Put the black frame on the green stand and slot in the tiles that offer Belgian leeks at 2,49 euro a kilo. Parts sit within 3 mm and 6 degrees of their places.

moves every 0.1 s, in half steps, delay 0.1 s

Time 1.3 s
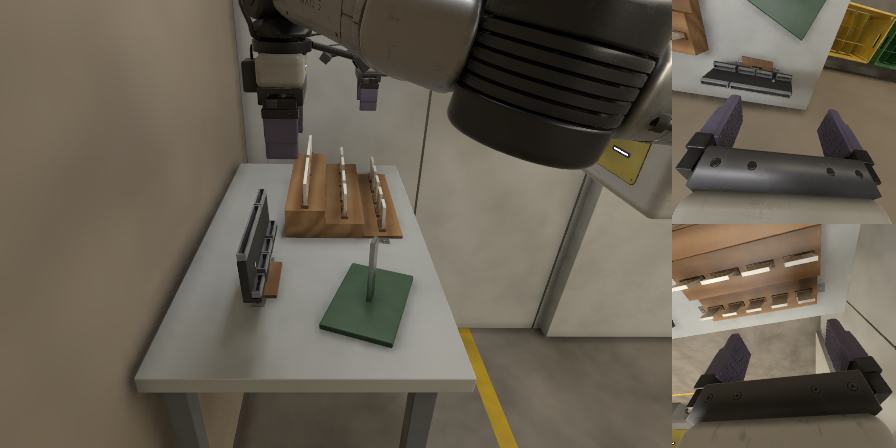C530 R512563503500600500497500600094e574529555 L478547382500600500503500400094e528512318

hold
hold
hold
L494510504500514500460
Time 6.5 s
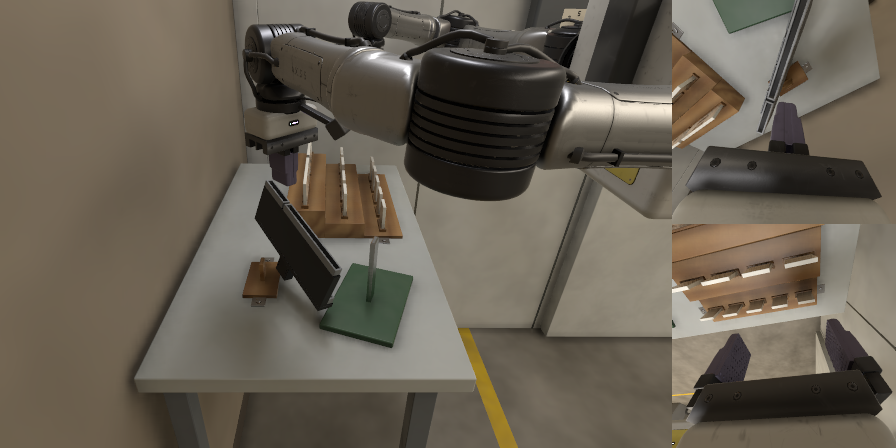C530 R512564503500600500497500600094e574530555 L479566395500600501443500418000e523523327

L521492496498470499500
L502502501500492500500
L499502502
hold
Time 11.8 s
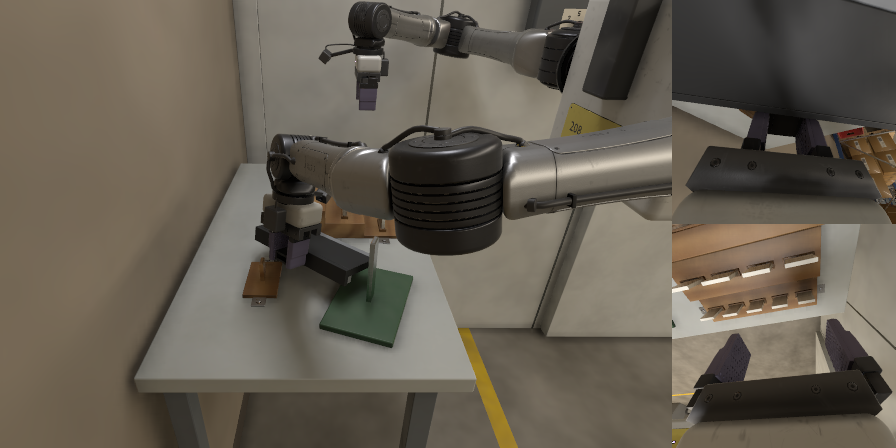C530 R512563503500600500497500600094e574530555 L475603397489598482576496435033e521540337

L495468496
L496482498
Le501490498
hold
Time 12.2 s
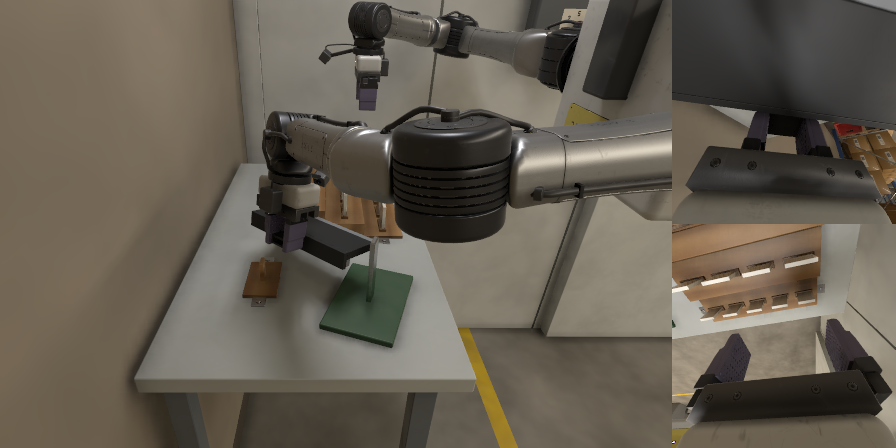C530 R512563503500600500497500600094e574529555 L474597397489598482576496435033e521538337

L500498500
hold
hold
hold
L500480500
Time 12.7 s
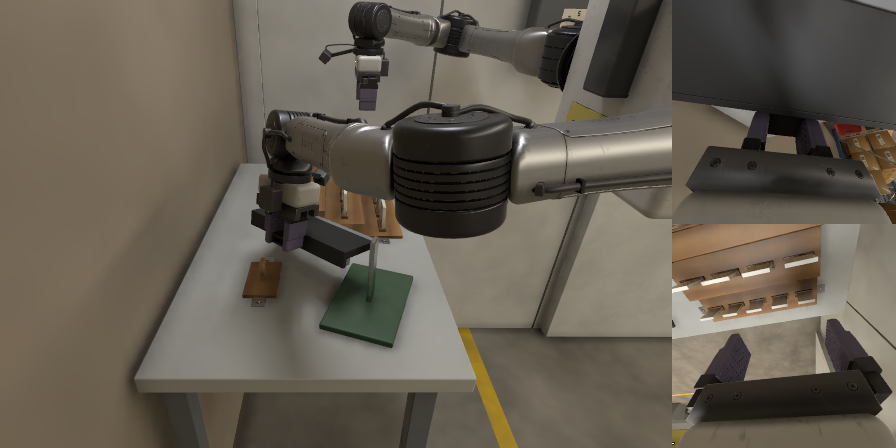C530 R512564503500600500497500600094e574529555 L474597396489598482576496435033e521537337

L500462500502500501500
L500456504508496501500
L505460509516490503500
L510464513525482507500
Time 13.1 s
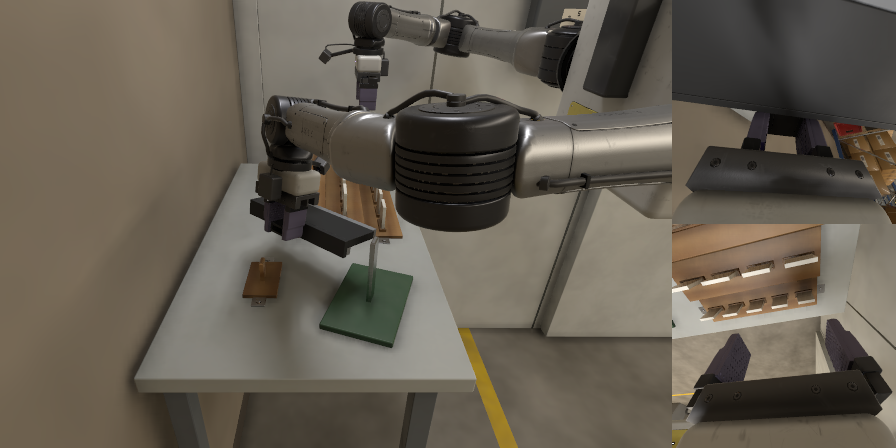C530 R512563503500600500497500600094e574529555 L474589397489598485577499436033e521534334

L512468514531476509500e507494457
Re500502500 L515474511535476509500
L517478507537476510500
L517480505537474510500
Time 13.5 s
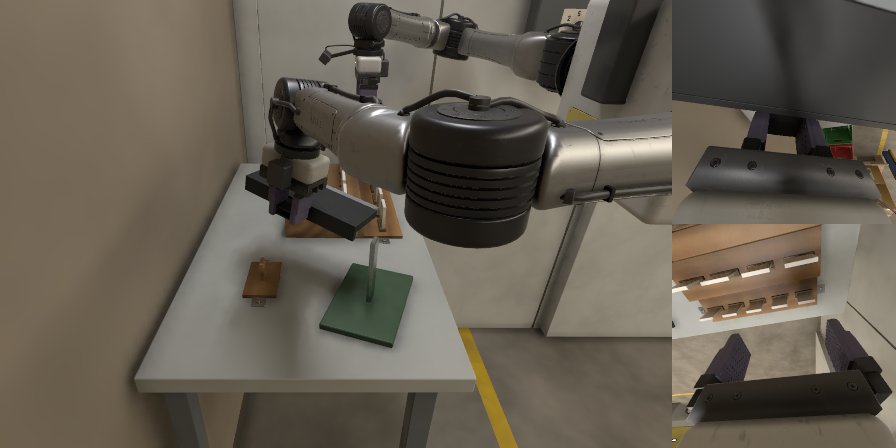C530 R513563503500600500497500600094e574529555 L477583400482598507586519453033e524533323

L519490502537474510500
L520486500539474510500
L520486500537474510500
L518486499537476510500
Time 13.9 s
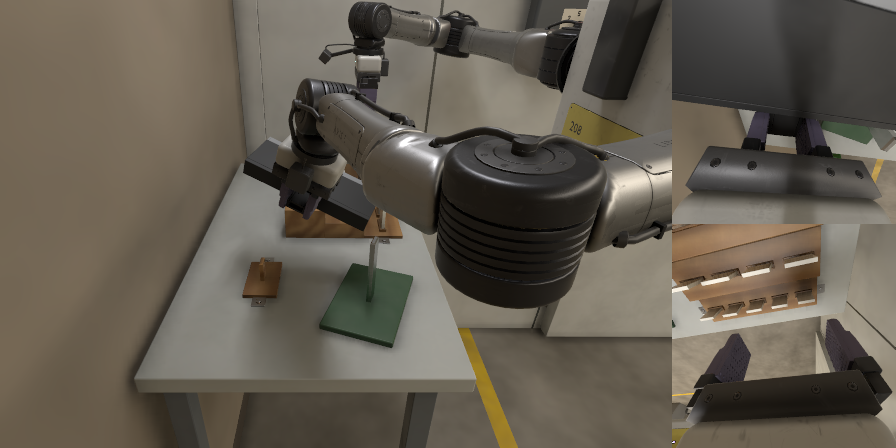C530 R513564503500600500497500600094e574529555 L481580400471591529591536479033e529539311

L518486499537476510500
L519488495537474510500
L519490495537474510500e534554462
L516490498533478510500e536584476
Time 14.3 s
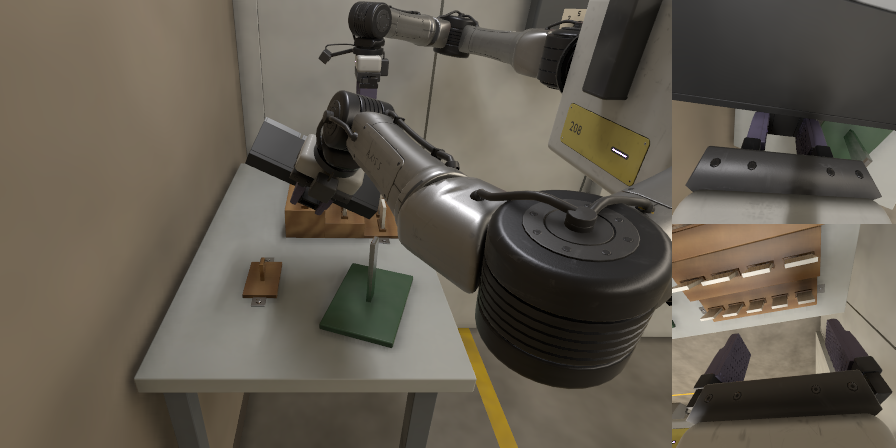C530 R512563503500600500497500600094e574529555 L485577400456577546589545508033e536548302

L515490500529482508500e543620497
L514490497529480508500e554646517
L516492494533478510500e566656533
L518492493535476511500e575648548
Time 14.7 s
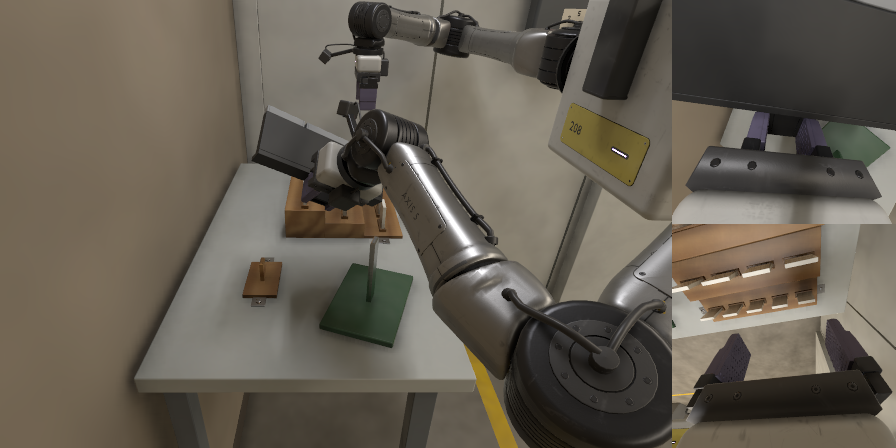C530 R512563503500600500497500600094e574530555 L489575399444562555583546533033e548578304

L519490491535474511500e582636562
L521488492536472511500e586622572
L521492492537474510500e590610578
L523492492537474510500e594596584
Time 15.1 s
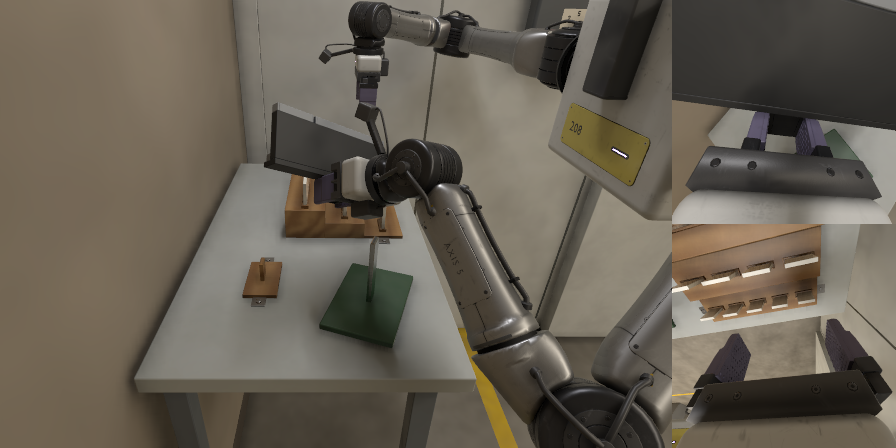C530 R512563503500600500497500600094e574530555 L493573397429542556570539560033e566605319

L524494491536474511500e600582591
L526496490538474512500e610572604
L529500489538474512500e619562617
L532504486536474511500e627544625
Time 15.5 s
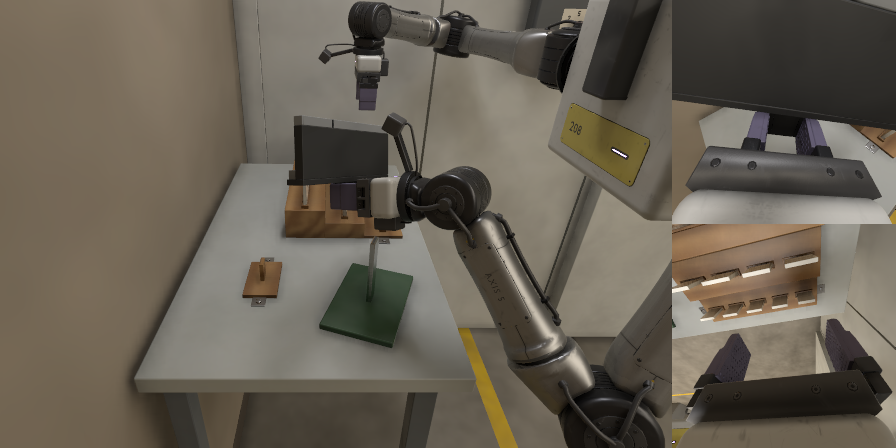C530 R512563503500600500497500600094e574530555 L499572393416520550553524581033e590621341

L538514484535476511500e634526623
L538522484533478510500e630508613
L532526486526482509500e609496591
L522526490519486506500e580490563
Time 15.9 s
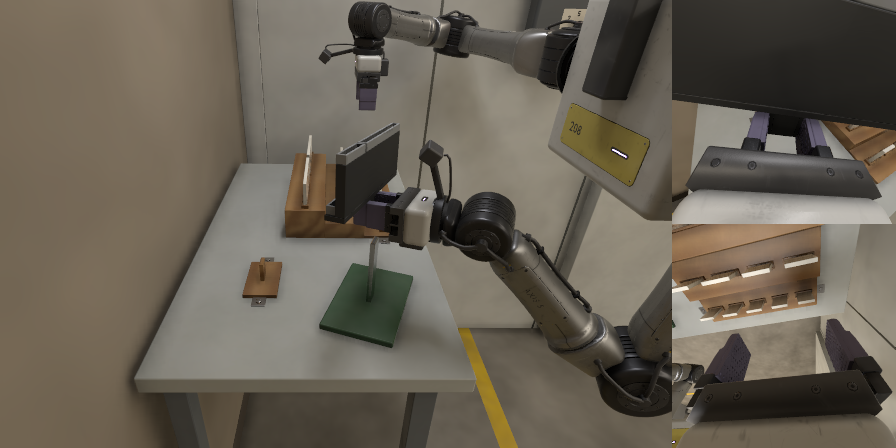C530 R513564503500600500497500600094e574530555 L507576389407503536537505593033e617623364

L509524495e547492533
L500518500502498501500e522494514
L497508501e507498505
L499502502e502500501
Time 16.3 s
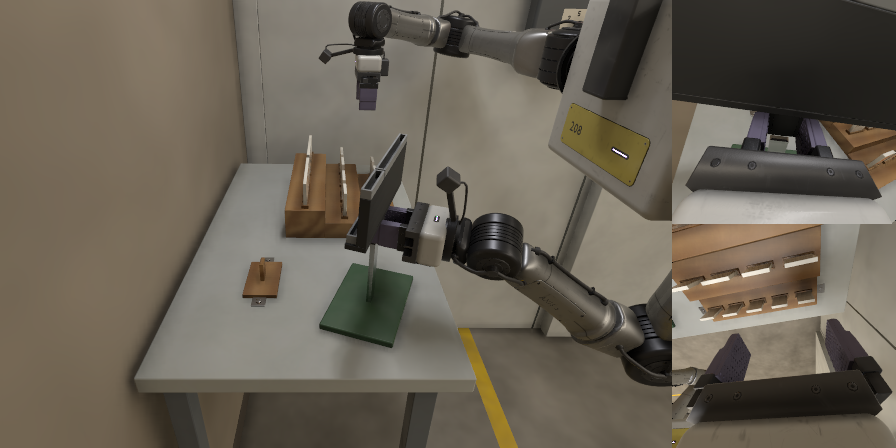C530 R512563503500600500497500600094e574529555 L509581388405499532532500595033e624622369

Le500502500
hold
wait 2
L500502500
L500508500
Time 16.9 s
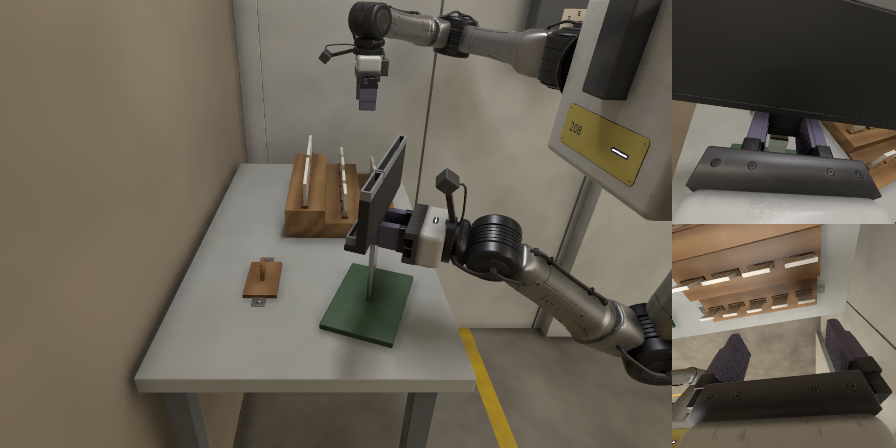C530 R512563503500600500497500600094e574529555 L509581388405499532532500595033e624622369

L498510499
L497510501499502502500
L499510502
L500510500e508498508
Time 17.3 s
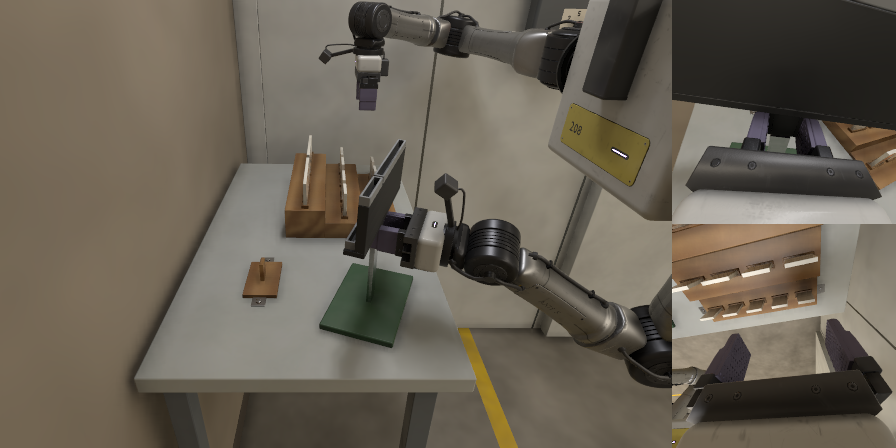C530 R512563503500600500497500600094e574529555 L509583389406498533533500595033e624622367

L500512500e511496516
L500512500e510496513
L500514500e508498506
L497512501e504500500
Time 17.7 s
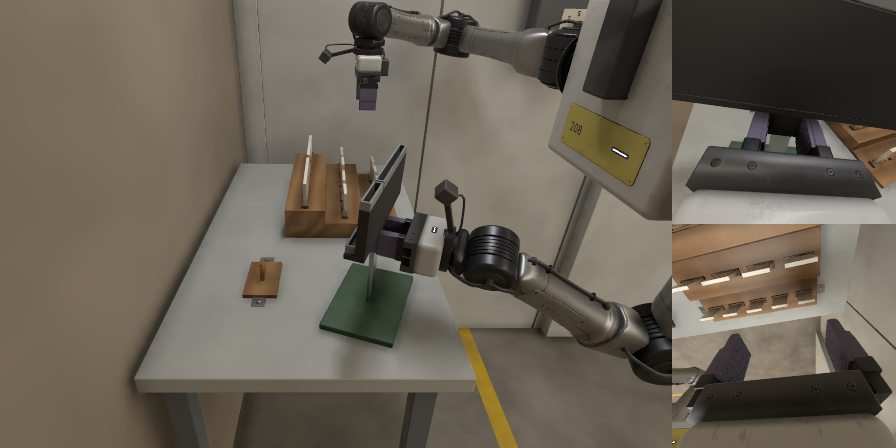C530 R512564503500600500497500600094e574529555 L509586388406498533533500595033e626622369

L499510502e504500495
L499510502e503502493
L499510502e503502493
L499510502e502500494
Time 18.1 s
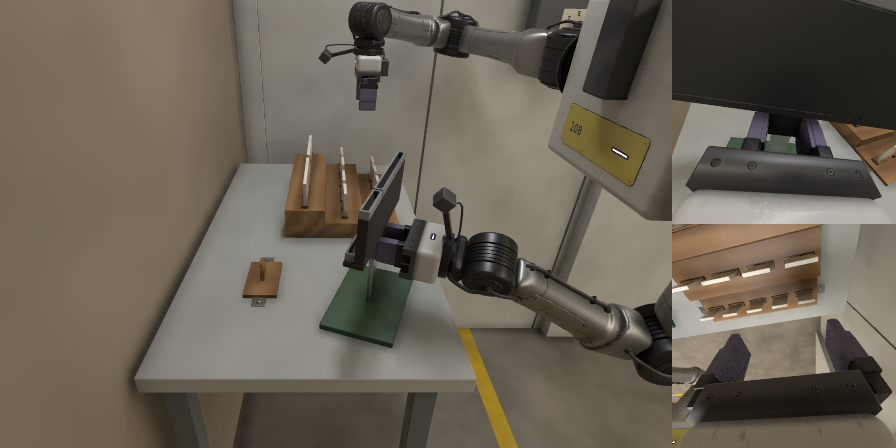C530 R512564503500600500497500600094e574530555 L509588388405498533533501595033e627622368

L499510502e504500495
L499512502e502500494
L499512502e503502493
L499512502e502502490
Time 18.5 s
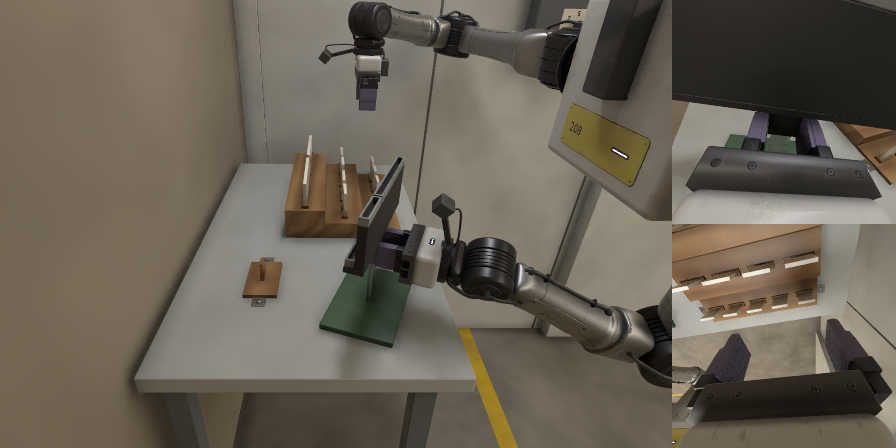C530 R512564503500600500497500600094e574530555 L509591388405498532532500595033e628622367

L499512502e502500490
L500512500e502500490
L500508500e501502492
Le501502494
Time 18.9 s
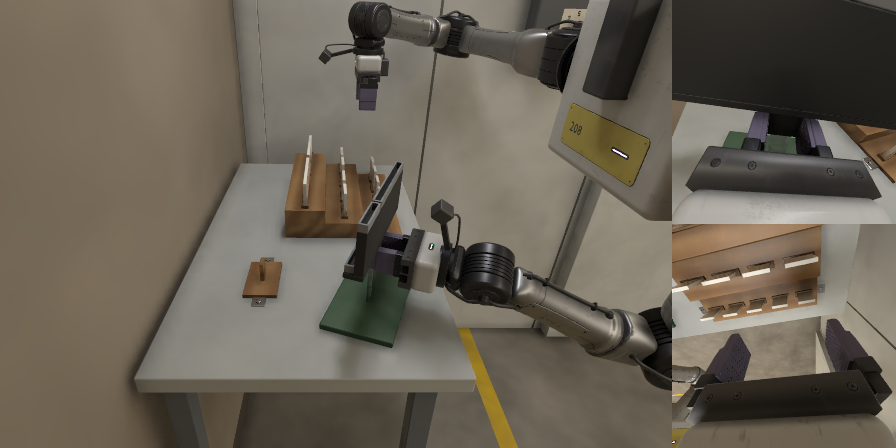C530 R512564503500600500497500600094e574530555 L509593388405499533533500595033e629622366

L500500500500500500500
hold
R500500500500500500460 L500502500500500500515
R500500500500500500460
R500500500500500500460
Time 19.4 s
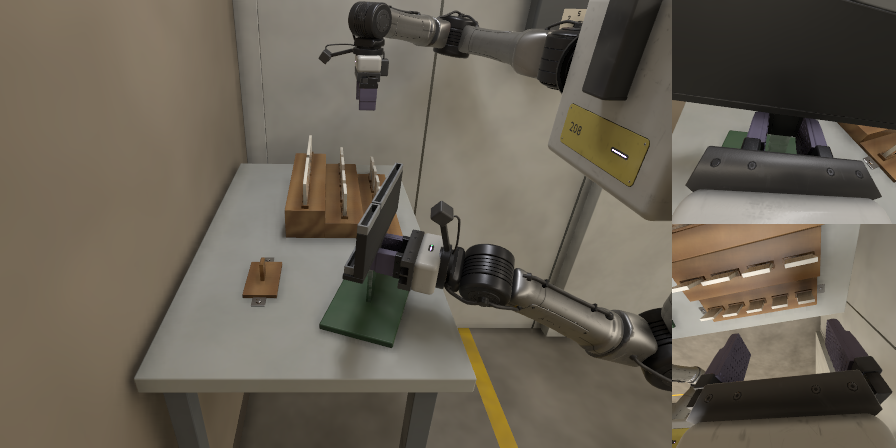C530 R512563503500600500497500600093e574530555 L509593388405498533533500595033e629622366

R500500500500500500464
hold
hold
hold
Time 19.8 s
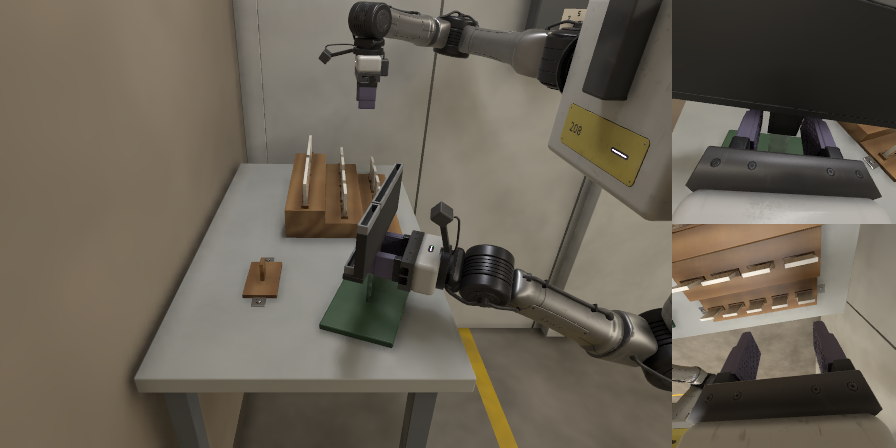C530 R512563503500600500497500600057e574530555 L509593388405499533533500595048e629622366

hold
hold
R503508493 L510500498
R508518482 L525500491
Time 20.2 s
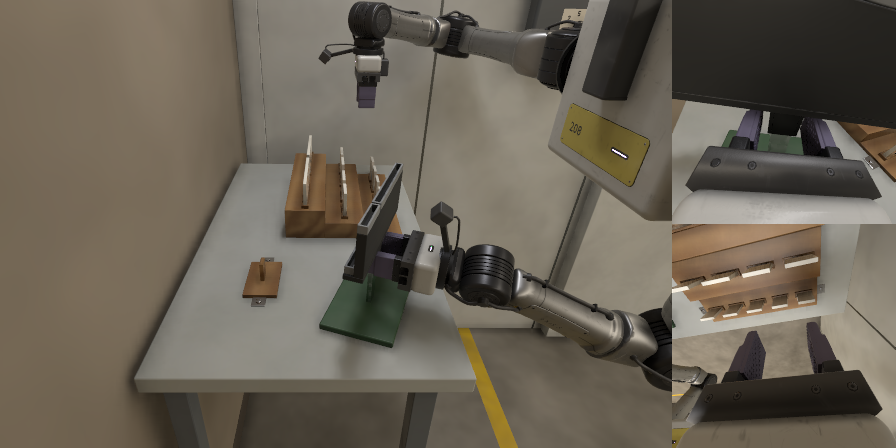C530 R512564503500600500497500600053e574530555 L509593388405499532532500595048e630622366

R516534463 L541500485
R521550446 L552502481e554488486
R523560436 L544502480e550488491
R526566430 L529500484e532492487
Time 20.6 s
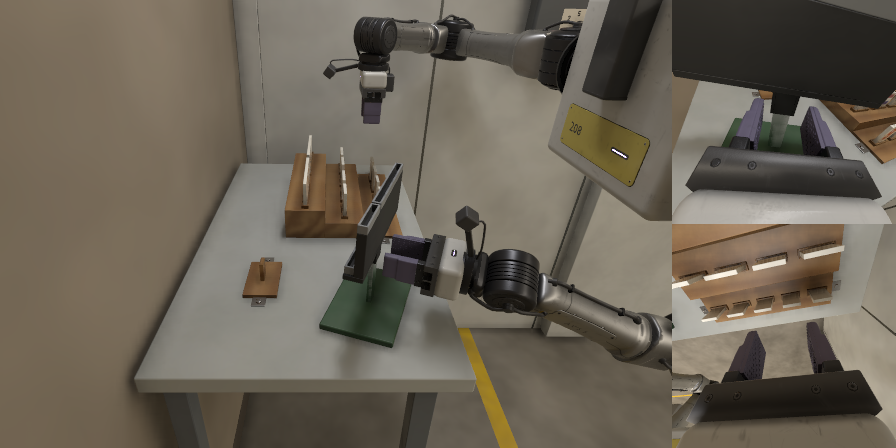C530 R517574492500600500497500600053e570533554 L519593385405499532532500595048e640620363

R525566428 L512498477
R524564425 L501498463
R522558424 L498498440
R521554426 L496498418e496504433
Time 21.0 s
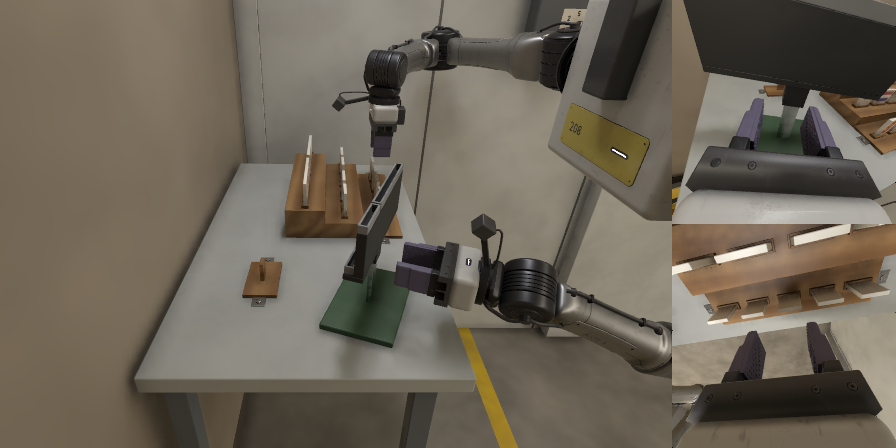C530 R522588476500600500497500600053e561539548 L521593376405499533533500595048e642620355

R517550440 L497496405e497500422
R513546460 L497492401
R506536481 L500490400
R501526494 L500488400
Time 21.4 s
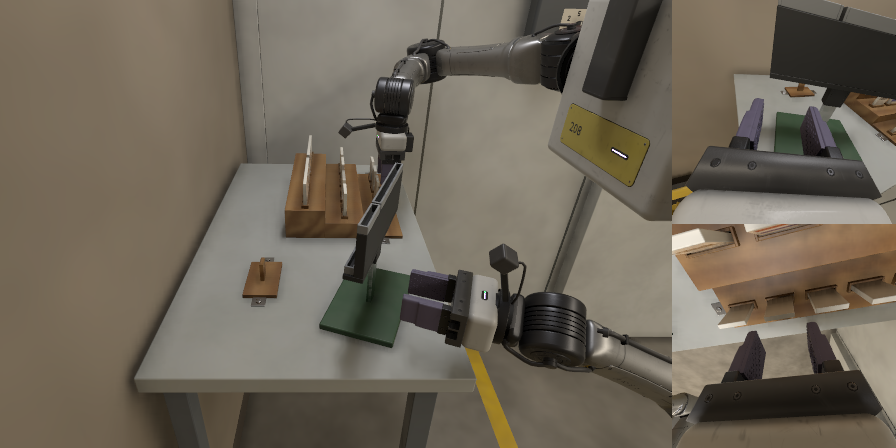C530 R525598467500600500497500600053e554545543 L520591355406499533533500594048e641619335

R500514500 L500486400
L502484400e508466410
L503484403e513458414
R499500502 L505484408e514448406
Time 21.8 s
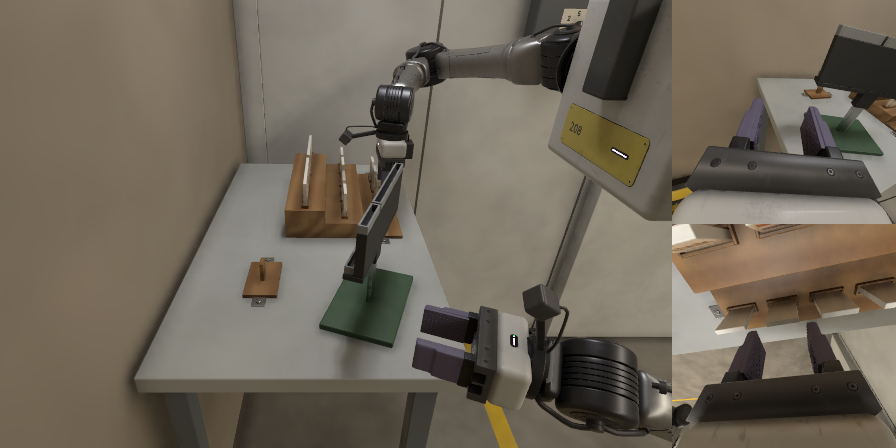C530 R525600466500600500497500600053e554546542 L521588333406499533533500594048e643611313

L504484421e513444410
L504486436
L502490455
L500494474
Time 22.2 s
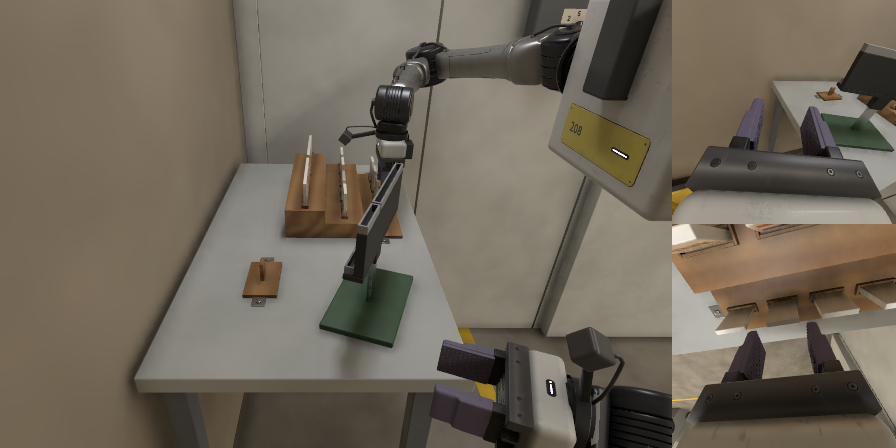C530 R525600466500600500497500600053e554546542 L522585319406499533533500594048e646599296

L501496487
R500500500
hold
hold
R502510501
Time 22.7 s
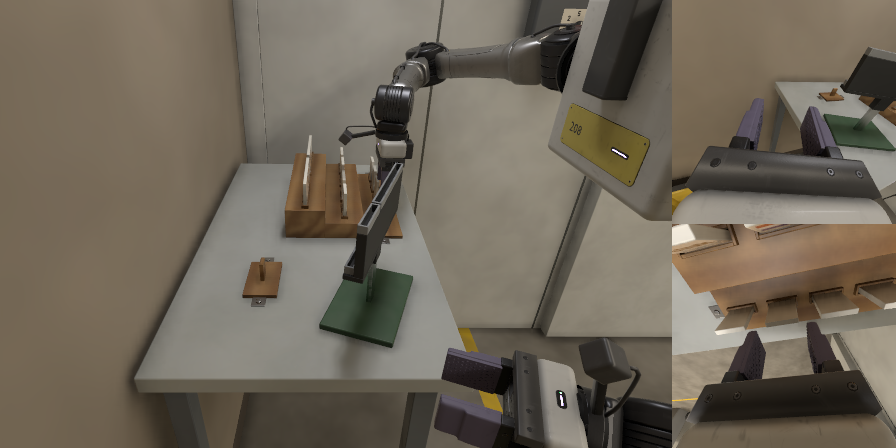C530 R525600466500600500497500600053e554546542 L522584317405499533533500595048e646598295

R503522499
R503528499
R500530500
R500524500
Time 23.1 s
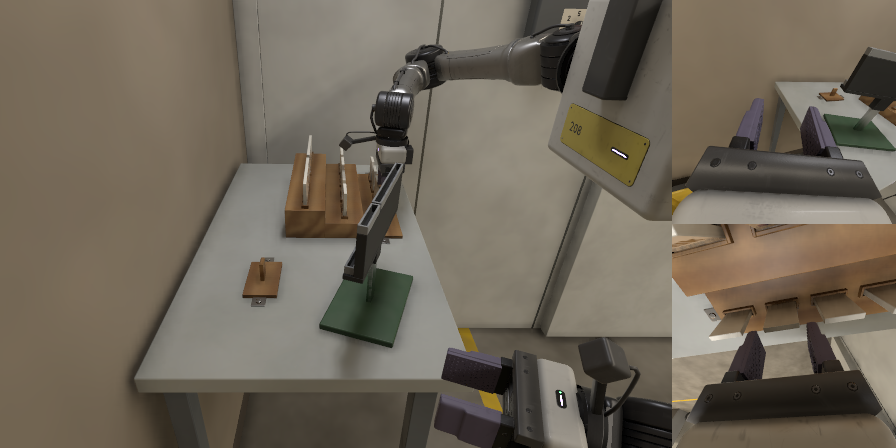C530 R526605466500600500497500600053e555549542 L522584317405499533533500595048e646598295

R500514500
R500506500
hold
hold
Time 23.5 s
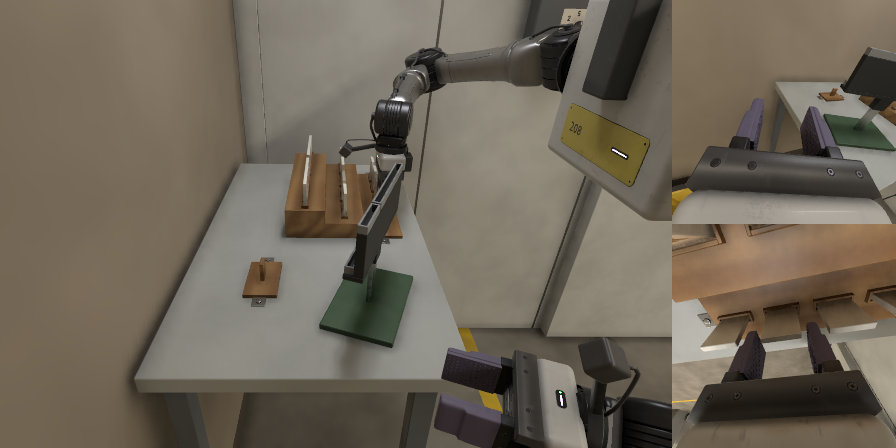C530 R525607466500600500497500600053e555550542 L522584317405499533533500595048e646598295

R500500500500500500460
R500500500500500500460
R500500500500500500460
hold
R500500500500500500460
R500500500500500500460
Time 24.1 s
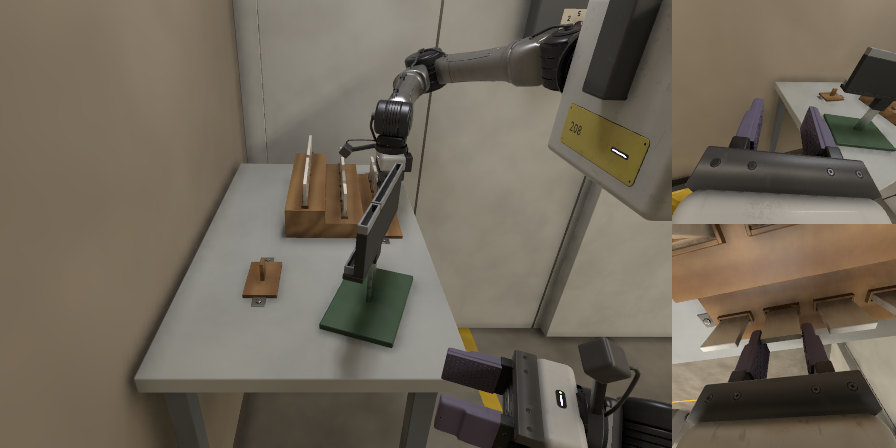C530 R525607466500600500497500600040e555550542 L522584317405499533533500595048e646598295

R500498500
R500482500
R498462499500496500500
R497442497500472500500
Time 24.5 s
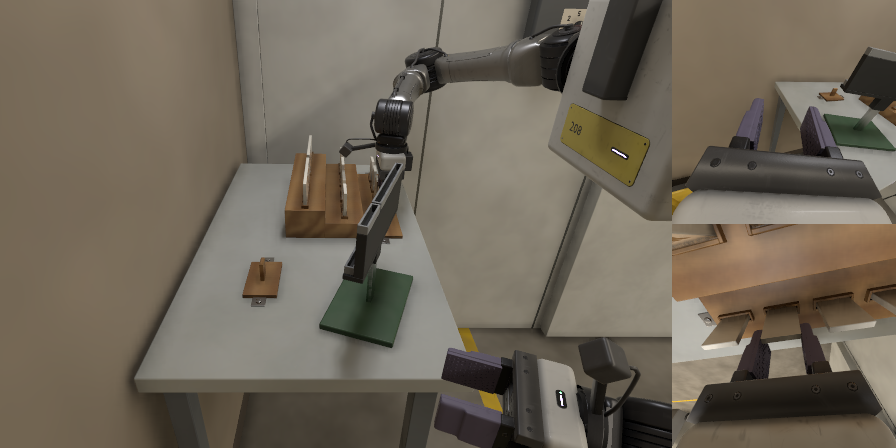C530 R526605466500600500497500600039e555548542 L522584317405499533533500595048e646598295

R494428493500446500500e487460499
R491426485501430498500e479458493 L498500499
R487434475501420498500e470466483
R480448461500418500500
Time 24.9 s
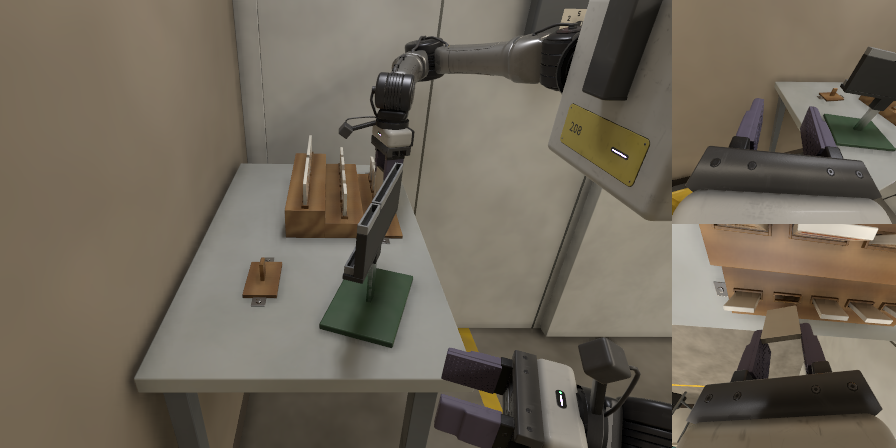C530 R524590464500600500456500590039e550540540 L522584317405499533533500595048e646598295

R476458450500418500500
R472468440500418500500
R469474435498418499500
R471476431498418499500
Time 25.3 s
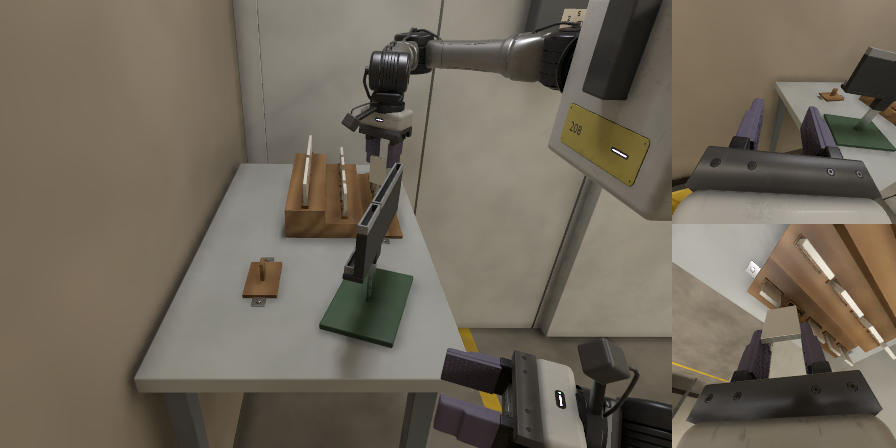C530 R519581452500600500411500546039e539537529 L522584317405499532532500595048e646598295

R473474432499418502500e451484437
R475474432499418502500e456478442
R478472436500416500500 Le501500498
R479470437500416500500
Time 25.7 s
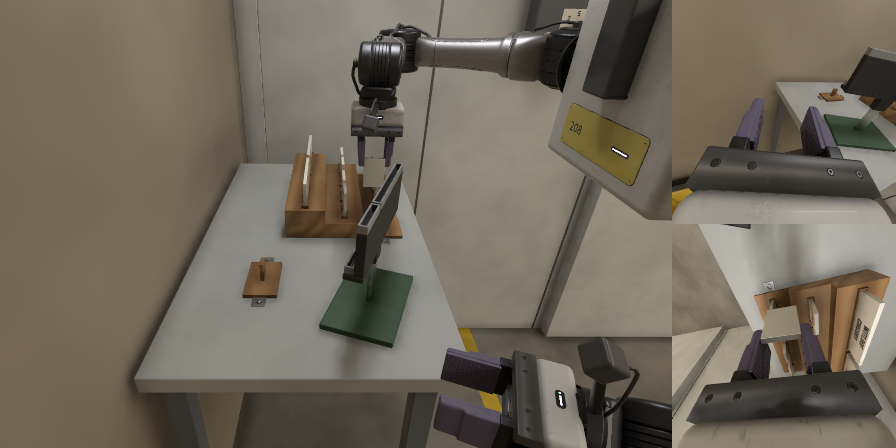C530 R513576437500600500401500485039e529533515 L522585317405499533533500595048e646598295

R480468435497418501500
R483472434498418499500
R487472435500420500500
R490478441499428502500
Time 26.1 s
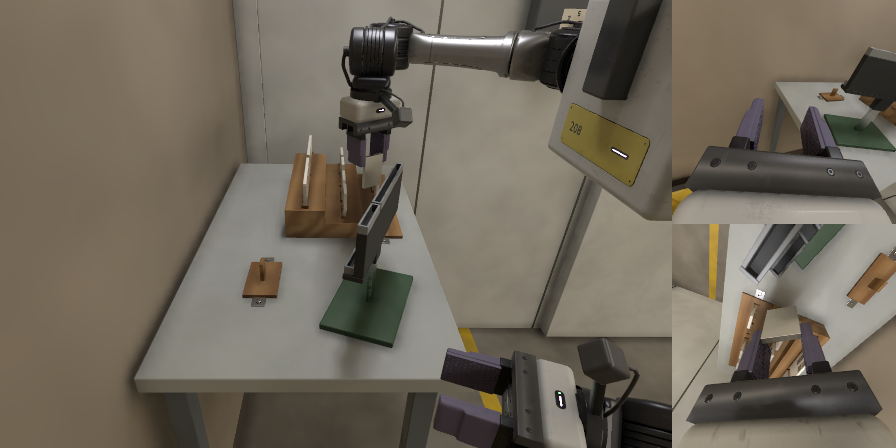C530 R509569423501600500429501430039e522530501 L522584317405499532532500595048e646598294

R495484450499438502500
R504496460500454500500
R511506470500468500500
R513512484500484500500
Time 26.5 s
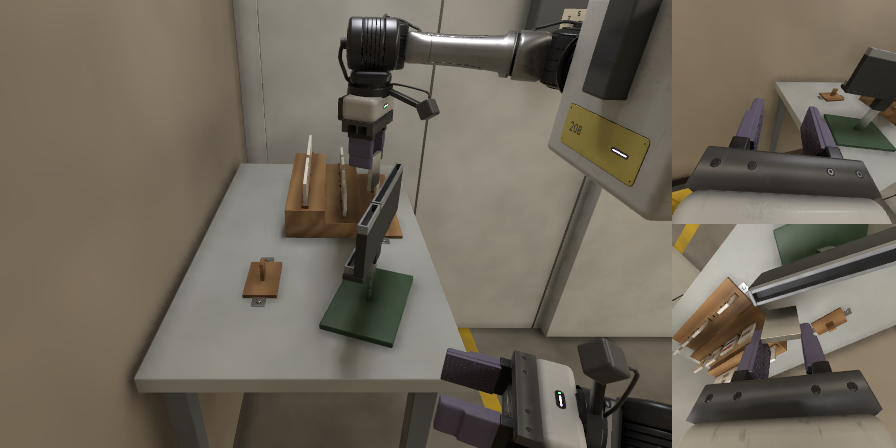C530 R509566413500600500464500407039e520530492 L522584317405499532532500595048e646598294

R512514492
R507508499
R503502499
R500500500
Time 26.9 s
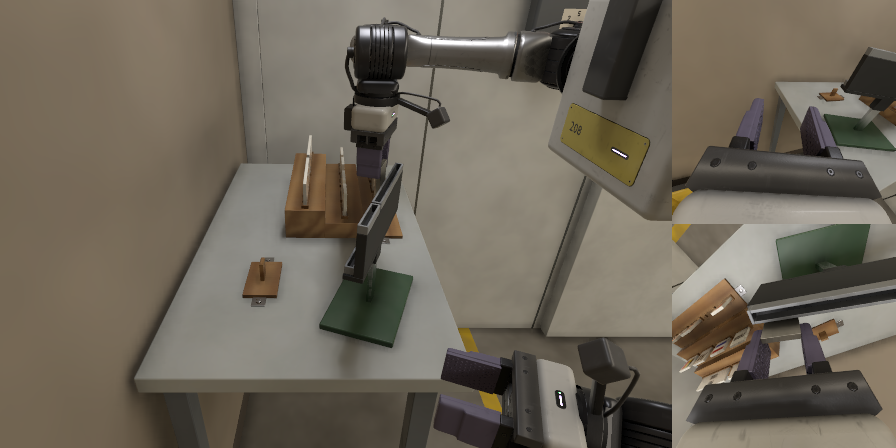C530 R511569411500600500468500405039e519531492 L522584317405499533533500595048e646598294

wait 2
R503502499
R505504498499500502500
R507504499
R507504499501498503500
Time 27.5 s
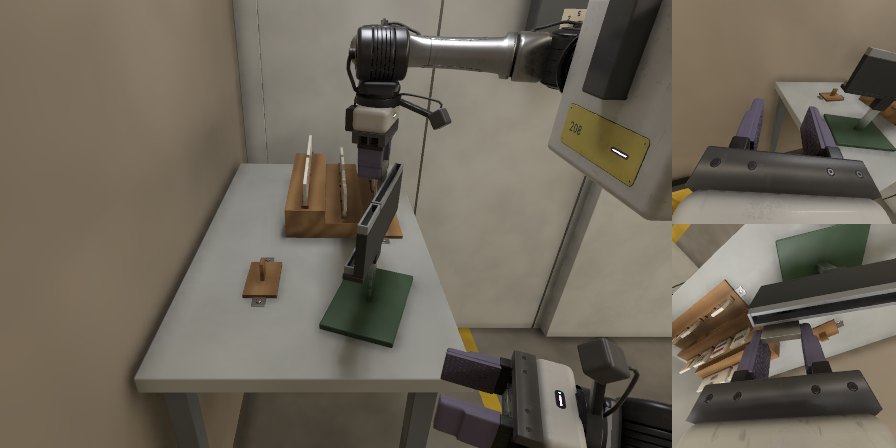C530 R512569411500600500468500405039e519531492 L522584317405499533533500595048e646598294

R507506499
R505508498501500503500
R503510499
R502510501
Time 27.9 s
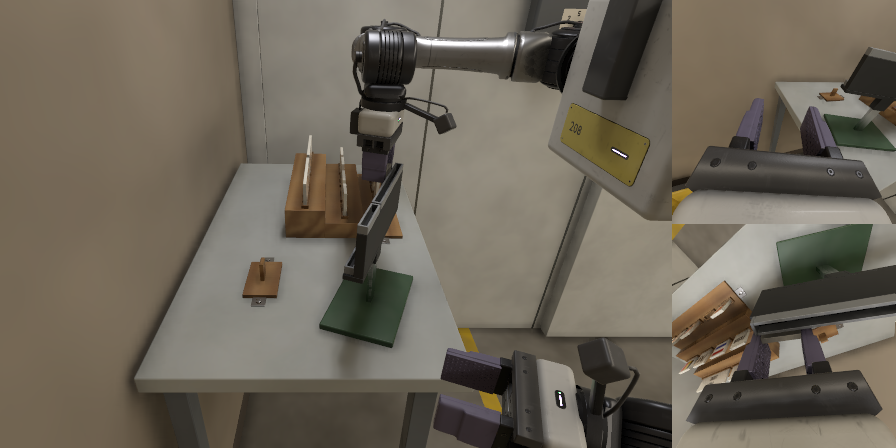C530 R513571410498600501468500405039e519532491 L522584317405499533533500595048e646598294

R500510500
R500510500
R500510500
R499510502
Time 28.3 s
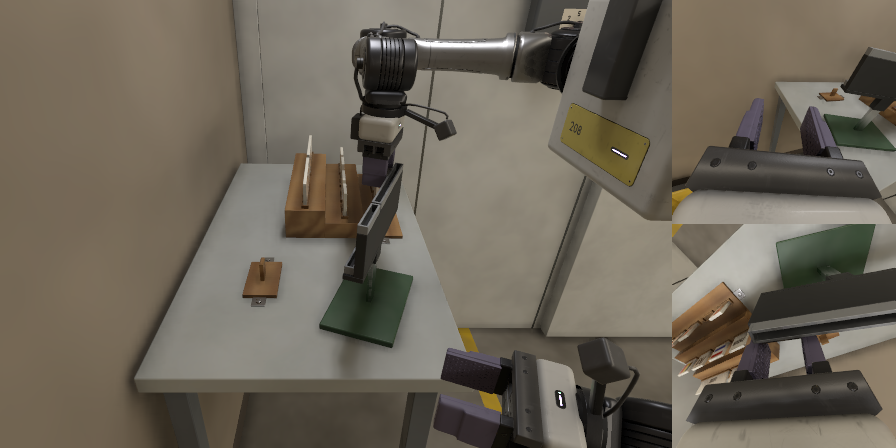C530 R513573410498600501468500405039e519533491 L522584317405499533533500595048e646598294

R499510502
R500508500
R500506500
hold
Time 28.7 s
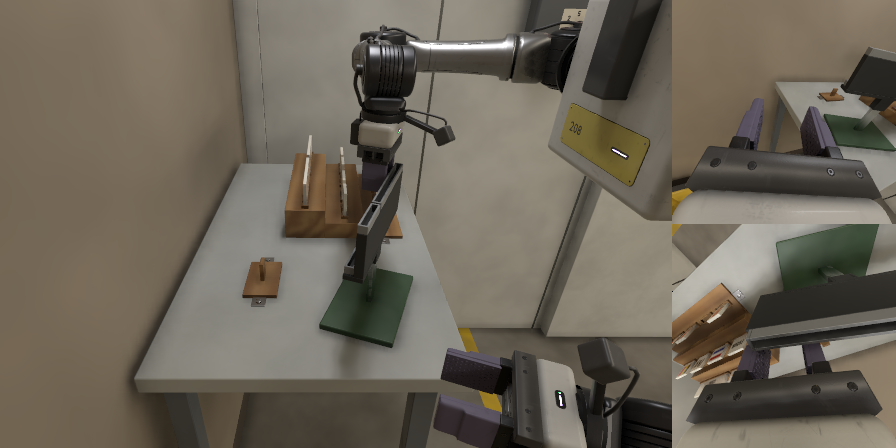C530 R513575411498600501468500405039e519534492 L522584317405499533533500595048e646598294

hold
hold
R500500500500500500514
hold
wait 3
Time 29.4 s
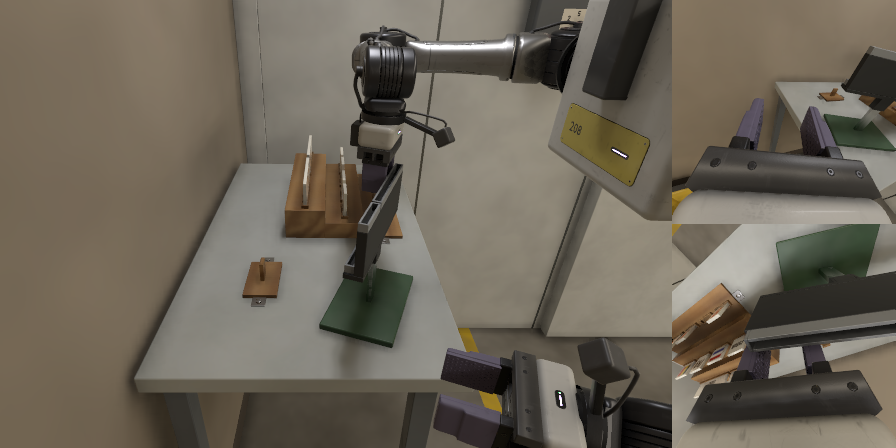C530 R513575411498600501468500405041e519534492 L522584317405499533533500595048e646598294

hold
hold
hold
R500486500
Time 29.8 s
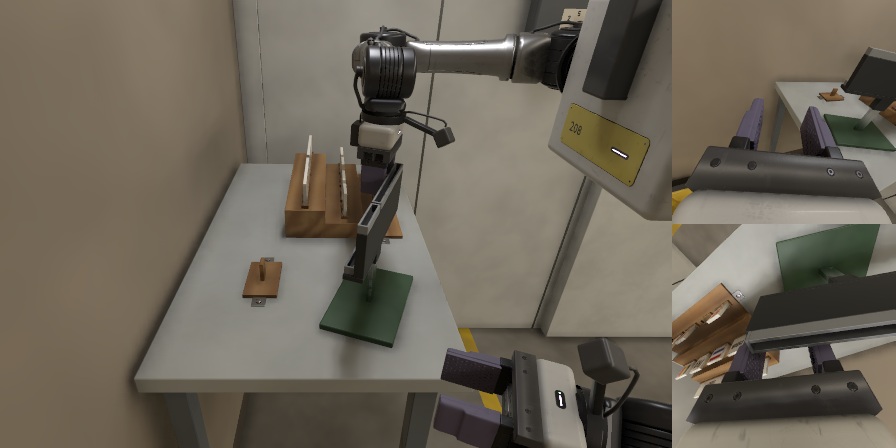C530 R513575411498600501468500405053e519534492 L522584317405499533533500595048e646598294

R500464500e498472499
R499458502500504500500
R499470508500512500500
R502486520500530500500
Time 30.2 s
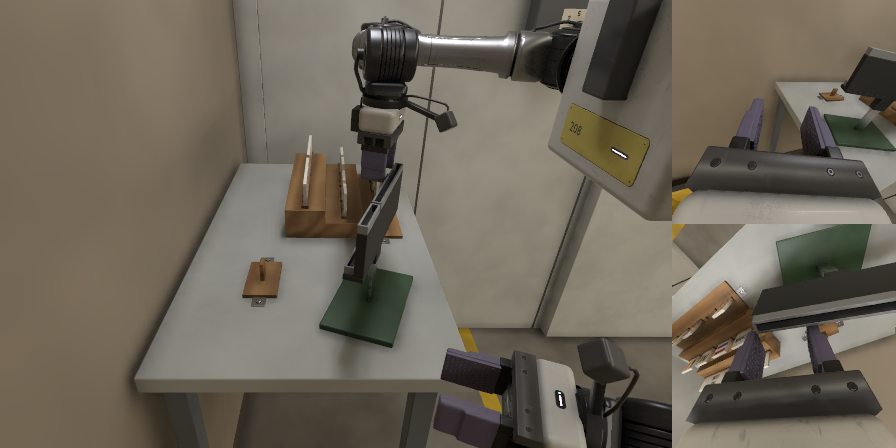C530 R513568411498600501464500407053e519529492 L522584317405499533533500595048e646598294

R505498533500550500500
R508510543498568499500
R510518548498580499500
R510524548500584500500
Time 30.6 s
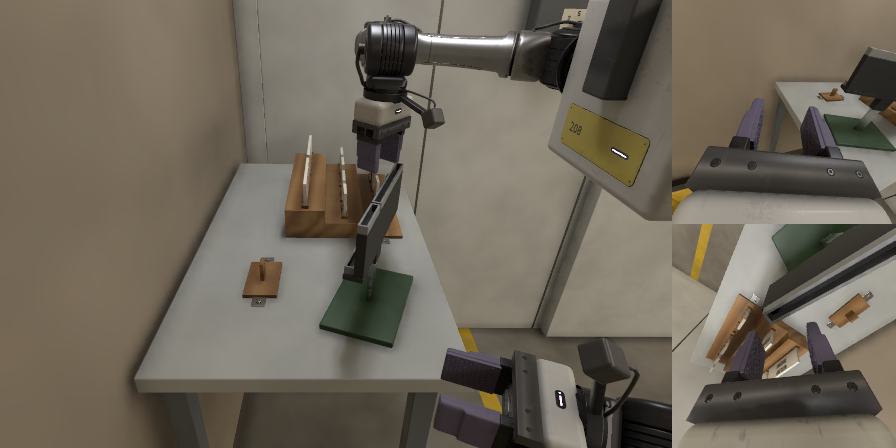C530 R514569420498600501425499434053e522531501 L522584317405499533533500595048e646598294

R510526543500586500500
R509526541500586500500e517510540
R509528539500586500500e518508538
R510528537500586500500
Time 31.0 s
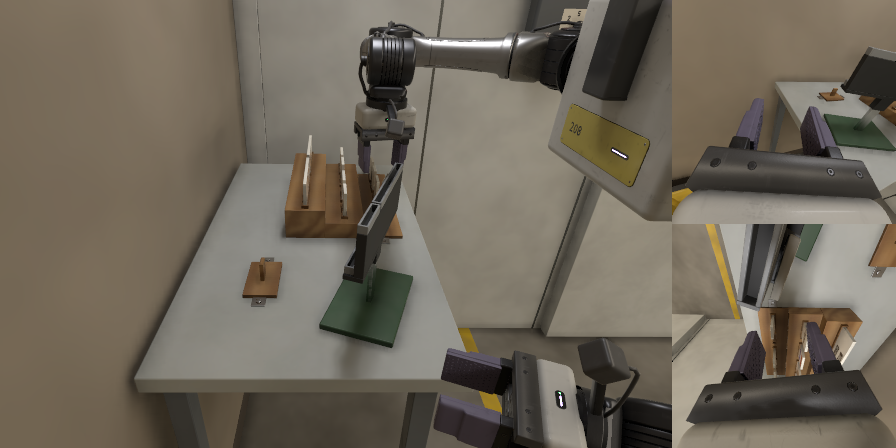C530 R516575429499600501400499493053e526533510 L522584317405499533533500595048e646598294

R511528535498586499500
R513530536498588499500
R515532537500586500500
R516534538500586500500
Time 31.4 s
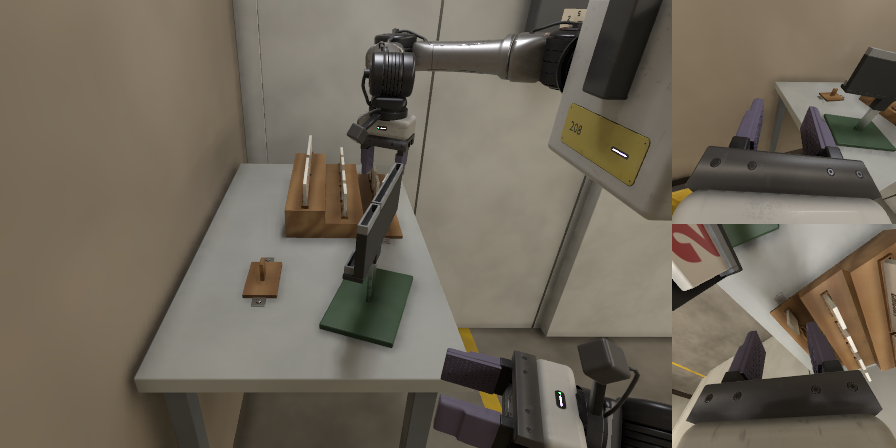C530 R519582437500600501417499556053e531538518 L522584317405499533533500595048e646597294

R516536538500586500500
R520538539498586499500e531518539
R523542538498584499500
R520544535500574500500
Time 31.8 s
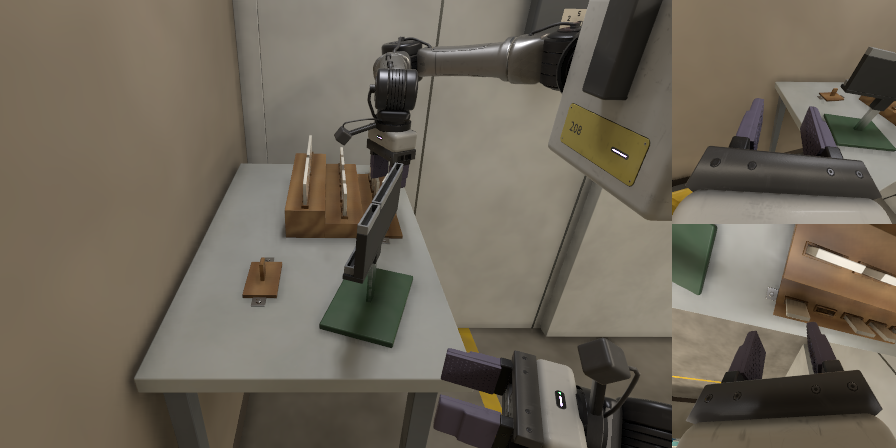C530 R523590446500600500468500595053e537543526 L522584317405499533533500595048e646598294

R517546527500558500500
R510540517500538500500
R503530508500516500500
R500518500
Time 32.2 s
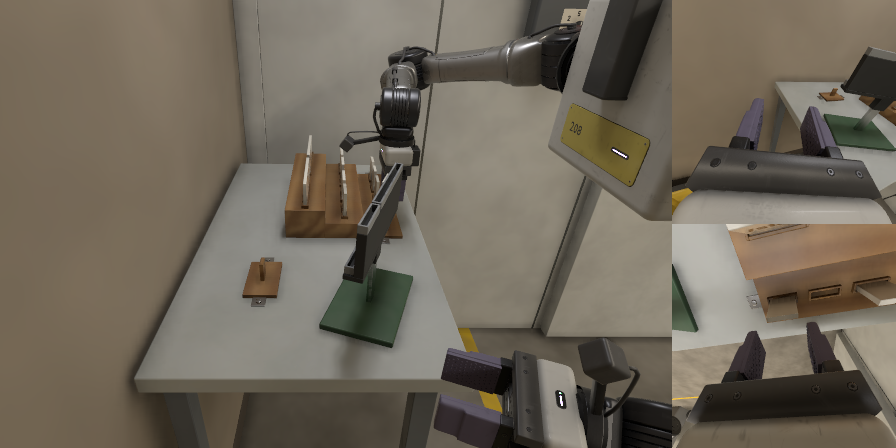C530 R526599450500600500498500600053e542548530 L522584317405499533533500595048e646598294

hold
R500502500
hold
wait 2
R500510500
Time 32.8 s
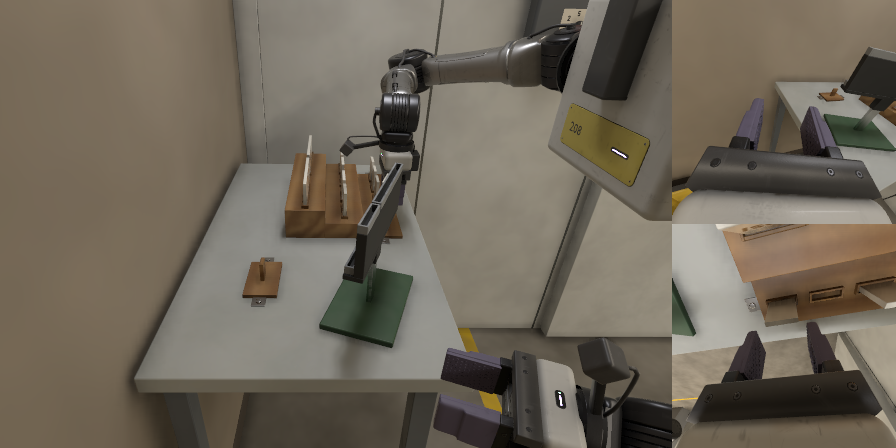C530 R526600450500600500497500600053e542549530 L522584317405499533533500595048e646598294

R500520500
R500528500
R500530500
R501522498
